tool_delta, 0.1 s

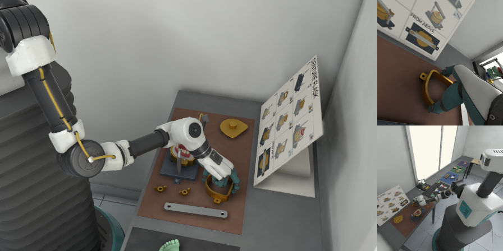R 131 977 835, 2 100 -1, 93 -2 -38, 82, tips 15 0 125, 24 96 126, 6 96 126, -10 40 62, -21 39 56. Base. Camera 999, 2 66 75, 100 -4 0

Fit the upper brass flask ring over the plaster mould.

R500500499500500500485t502540497i498476501m500480498r500500497l501501499 B500500500
